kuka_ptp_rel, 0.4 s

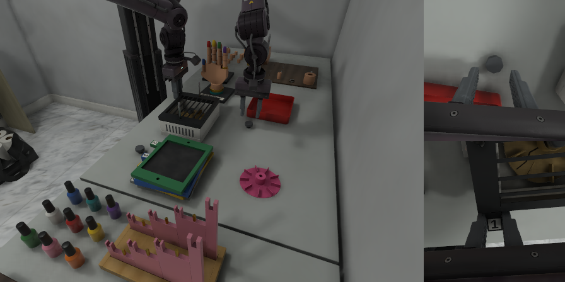R joints 82 20 -115 109 -66 -17 144, 332 -45 73, 0 0 -100, 56 -83 0, 19. L joints 85 8 -123 54 -58 14 92, 581 101 59, 0 0 -100, -77 -63 0, 42. Torso joints 821. Base. Camera 1091 -424 495, -64 46 -61, 58 82 0

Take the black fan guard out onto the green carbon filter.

R: PTP_REL {A1 4.60, A2 1.15, A3 3.16, A4 5.06, A5 -4.14, A6 3.78, A7 4.15}
R: GRIP(0.0)
L: PTP_REL {A1 -0.11, A2 -0.01, A3 -0.02, A4 -0.04, A5 0.09, A6 -0.07, A7 0.01}
SET_torso({t1 1.1})
